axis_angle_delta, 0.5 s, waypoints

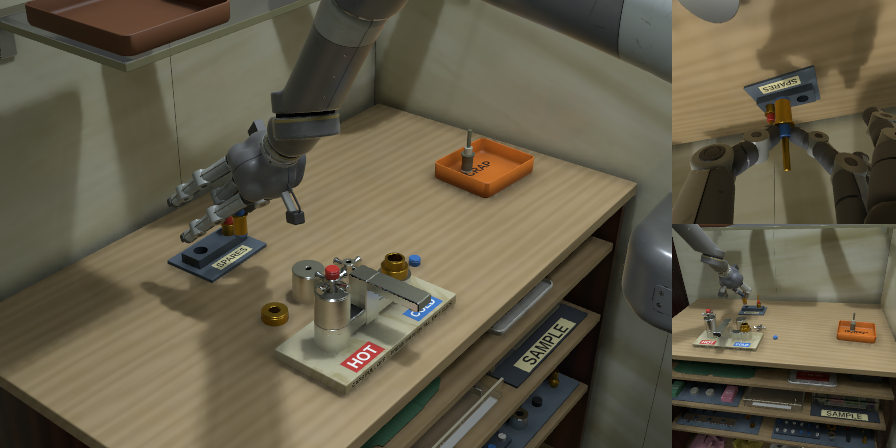R 821 -16 132, 61 -16 -78, 34 94 8, 8, tips 0 -16 175, 30 98 175, 0 16 177, -30 98 175. Camera -88 923 860, 53 -68 -51, -79 -61 0

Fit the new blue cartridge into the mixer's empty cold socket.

position: -11.5 -3.4 2.3; rotation: -0.02 0.04 -1.00 16.4; gripper: 0.0; thumb: 0.0 3.1 -1.8; index: 0.0 -0.3 0.1; middle: 0.0 -4.9 -3.3; ring: 0.0 -0.3 0.1
